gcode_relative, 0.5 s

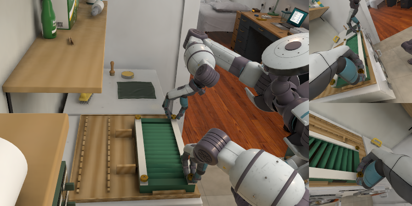R 571 -165 81, 3 0 -100, 91 -41 3, 20, tips 21 37 153, 34 76 154, 9 78 155. L 580 248 82, 1 -3 -100, -18 98 -3, 19, tips 23 -38 153, 33 -77 154, 8 -79 154. Base. Camera 873 1059 825, -14 -87 -48, -99 12 7

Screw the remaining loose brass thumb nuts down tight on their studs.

T1 G91 G1 X0.0 Y0.7 Z-0.3 A-0.2 B-0.5 C-13.5 S4.1
T2 G91 G1 X-0.2 Y0.8 Z-0.2 A-0.4 B0.1 C-12.1 S4.0
T2 M100 (thumb) -0.3 0.9 0.2
T2 M100 (index) 0.5 -0.9 0.5
T2 M100 (middle) -0.1 -1.5 0.5
